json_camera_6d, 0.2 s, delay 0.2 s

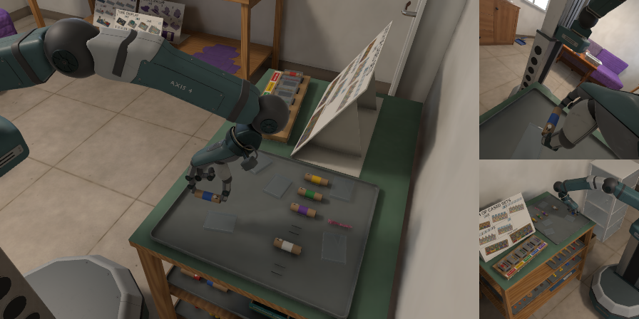R -70 73 810, -6 85 53, -95 -22 23, 37, tips 15 11 125, 15 81 126, 6 44 65. Base. Camera 694, 0 -73 -68
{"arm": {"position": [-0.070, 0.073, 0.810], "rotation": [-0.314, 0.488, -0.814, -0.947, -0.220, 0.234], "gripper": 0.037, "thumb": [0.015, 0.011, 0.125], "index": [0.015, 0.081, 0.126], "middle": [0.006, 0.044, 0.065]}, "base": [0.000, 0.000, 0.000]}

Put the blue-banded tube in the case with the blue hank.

{"arm": {"position": [-0.070, 0.072, 0.811], "rotation": [-0.313, 0.486, -0.816, -0.948, -0.218, 0.233], "gripper": 0.022, "thumb": [0.016, 0.017, 0.124], "index": [0.015, 0.075, 0.125], "middle": [0.006, 0.044, 0.065]}, "base": [0.113, 0.000, 0.001]}
